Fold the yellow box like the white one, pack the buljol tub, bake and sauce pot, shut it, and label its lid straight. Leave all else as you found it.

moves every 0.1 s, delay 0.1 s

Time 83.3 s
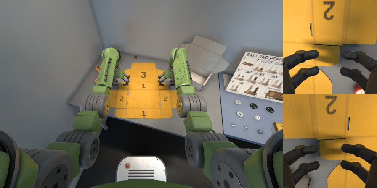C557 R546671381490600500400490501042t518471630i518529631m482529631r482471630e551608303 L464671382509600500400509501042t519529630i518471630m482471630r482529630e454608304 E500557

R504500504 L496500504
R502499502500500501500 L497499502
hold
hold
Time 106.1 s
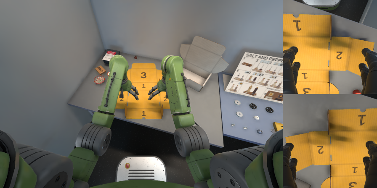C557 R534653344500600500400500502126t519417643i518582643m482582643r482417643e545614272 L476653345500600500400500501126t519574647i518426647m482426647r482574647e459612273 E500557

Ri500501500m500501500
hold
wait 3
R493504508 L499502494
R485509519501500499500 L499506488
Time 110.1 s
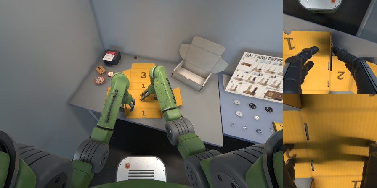C557 R522681360499600502400499501126t518410637i518585642m482585643r482414642e540625285 L476668335500600500400500501025t519511649i518470652m482456651r482544651e456622263 E500557

Li500518495m500506498r500494498
Li500517494m500505498r500495498
Li500515494m500506498r500494498
Lt500498499i500516493m500506498r500494498
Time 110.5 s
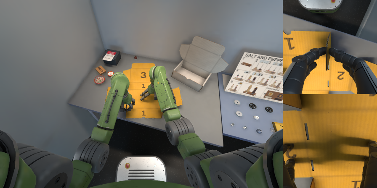C557 R522681360499600502400499501126t518410637i518585642m482585643r482414642e540625285 L476668335500600500400500501000t519504645i518488648m482463649r482537649e456622263 E500557

Lt500495497i500516492
Lt499493496i500516492
Lt499491495
Lt499490496
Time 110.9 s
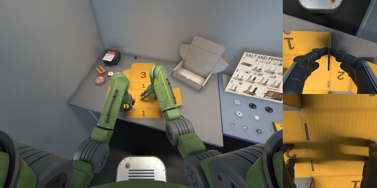C557 R522681360499600502400499501126t518410637i518585642m482585643r482414642e540625285 L476668335500600500400500501000t518506645i518492647m482469647r482531647e456622263 E500557

Lt500488496
hold
hold
hold
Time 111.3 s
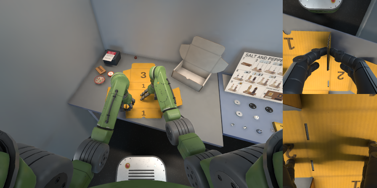C557 R522681360499600502400499501126t518410637i518585642m482585643r482414642e540625285 L476668335500600500400500501000t518504645i518490647m482469647r482531647e456622263 E500557

hold
L500499504
L501498507
L501497510
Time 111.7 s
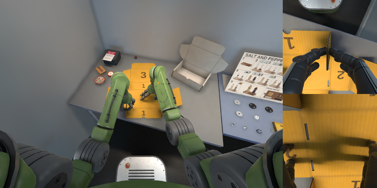C557 R522681360499600502400499501126t518410637i518585642m482585643r482414642e540625285 L476668336500600500400500501000t518503645i518490647m482469647r482531647e456621263 E500557

L500496512
L500496515
L500497518
L500498520
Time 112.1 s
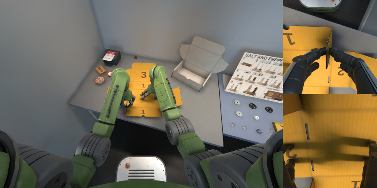C557 R522681361499600502400499502126t518410637i518586642m482585643r482415642e540625285 L476666340500600500400500501000t518503645i518490647m482469647r482531647e457620267 E500557

L500501521
L501504522502500500500
L501508522
L500512521502499500500t500500498
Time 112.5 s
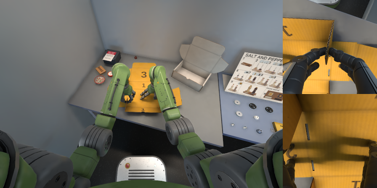C557 R522681361499600502400499503126t518410637i518586642m482585643r482415642e540625285 L477666349500600501400500501000t518503645i518489647m482469647r482531647e459618275 E500557

L499514519502499500500t500500497
L500515515502500500500t500500497
L500515512502500500500t500496497
L500511506502500500500t500492498
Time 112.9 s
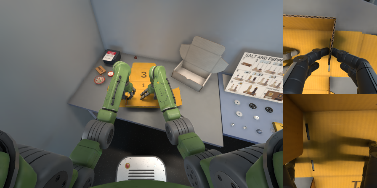C557 R522681361499600502400499503126t518410637i518586642m482585643r482415642e540625285 L477670356500600502400500501000t518508644i518494645m482469647r482531647e460619280 E500557

Ri500503498m500506496r500501500 Lt500490499
Rt500499499i500506495r500500499
Ri500506495m500506495r500499498
Ri500506495m500506495r500500499
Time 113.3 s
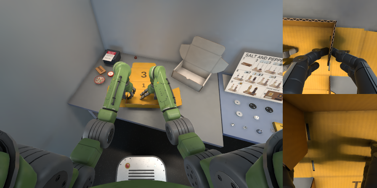C557 R522681360500600502400500503126t518410636i518588640m482587641r482415641e540625285 L477671357500600503400500501000t518506645i518492646m482469647r482531647e460619281 E500557

Ri500501498m500506495 L499505499
Ri500496502r500501502 Lt500507501i500495500
Lt500514500i500493499
Lt500510497i500493499
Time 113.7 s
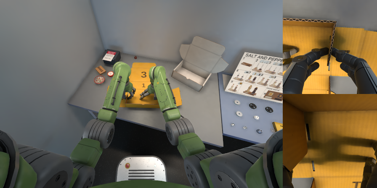C557 R522681360500600503400500503126t518409636i518589638m482588641r482415641e540626284 L476671357500600503400500501002t518509646i518491646m482469647r482531647e459619281 E500557

Lt500513498i500493499
Rm500502499r500501501 Lt500517501i500489501
Lt500514503i500488502
Ri500497501r500502501 Lt500507502i500487501
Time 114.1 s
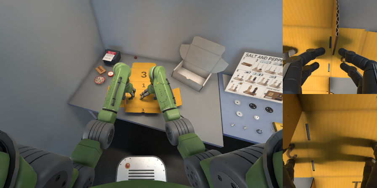C557 R522681360500600503400500503126t518409636i518589638m482587641r482415641e540626284 L477672357500600503400500501031t518528645i518480646m482469647r482531647e460620280 E500557

Li500491501
Rr500503501
hold
hold
hold
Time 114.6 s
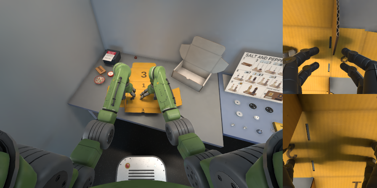C557 R522681360500600503400500503126t518409636i518588638m482588641r482415641e540626284 L476672357500600504400500501045t518531646i518470647m482469647r482531647e459620280 E500557

hold
L500501499
hold
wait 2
L500491501
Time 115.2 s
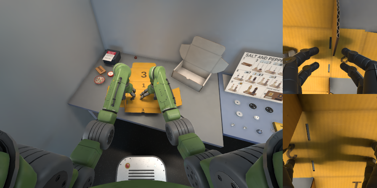C557 R522681360500600503400500503126t518409636i518589638m482588641r482415641e540626284 L477672356500600504400500501045t518531646i518470647m482469647r482531647e459620280 E500557

L500483503499500500500
L500487513
L500495525499500500500
L500500531499500500500
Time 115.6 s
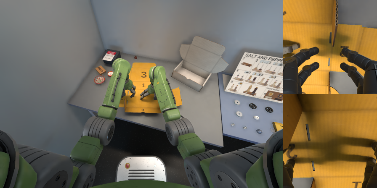C557 R522681360500600503400500503126t518409636i518588638m482588641r482415641e540626284 L476667360500600502400500501045t518531646i518470647m482469647r482531647e460617283 E500557

L501502532499500500500
L501502531
L500502530500500500500
L499502527500500500500
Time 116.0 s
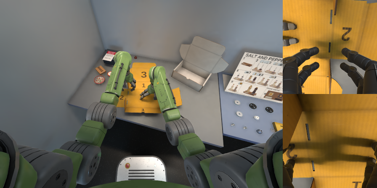C557 R522681360500600503400500503126t518409636i518588638m482588641r482415641e540626284 L477668374500600500400500501045t518531646i518470647m482469647r482531647e462611297 E500557

L500501522
L500500513
L500500504
L500501500500500500500
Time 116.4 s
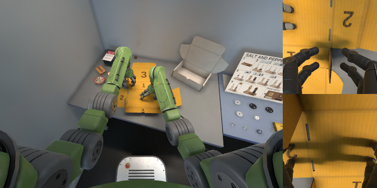C557 R522681360500600503400500503126t518409636i518589638m482588641r482415641e540626284 L477668381500600500400500501045t518531646i518470647m482469647r482531647e463606305 E500557

hold
hold
L499498499
L498496499
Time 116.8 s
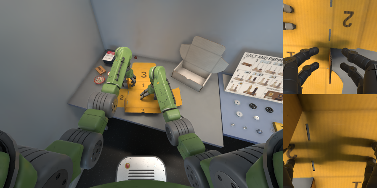C557 R522681360500600503400500503126t518409636i518589638m482588641r482415641e540626284 L477669381500600500400500501045t518531646i518470647m482469647r482531647e463606306 E500557

L499497500
hold
hold
hold
Lt500487501i500511500m500510501r500490501
